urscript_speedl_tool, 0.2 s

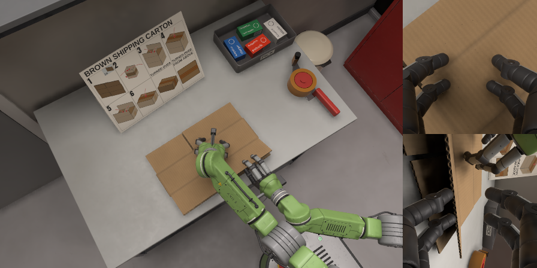R 196 1150 284, -51 38 77, -21 -92 32, 38, tips 18 -27 147, 18 26 147, -18 26 147, -18 -27 147. L 61 1187 367, 6 86 51, 99 0 -12, 50, tips 18 33 147, 18 -33 147, -18 -33 146, -18 30 146. Base. Camera 2076, 2 94 33, 100 -2 0

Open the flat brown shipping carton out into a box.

speedl(in_tool([0.001, 0.004, 0.023, 0.00, 0.00, 0.00]), a=5) # right
rq_move(191) # right
set_thumb([0.000, 0.005, -0.001]) # right
set_index([0.000, 0.000, 0.000]) # right
set_middle([0.000, 0.000, 0.000]) # right
set_ring([0.000, 0.006, -0.001]) # right
speedl(in_tool([0.000, 0.000, 0.000, 0.00, 0.00, 0.00]), a=5) # left
rq_move(154) # left
set_thumb([0.000, 0.000, 0.000]) # left
set_index([0.000, 0.000, 0.000]) # left
set_middle([0.000, 0.000, 0.000]) # left
set_ring([0.000, 0.005, 0.004]) # left
set_base([0.000, 0.000, 0.00])
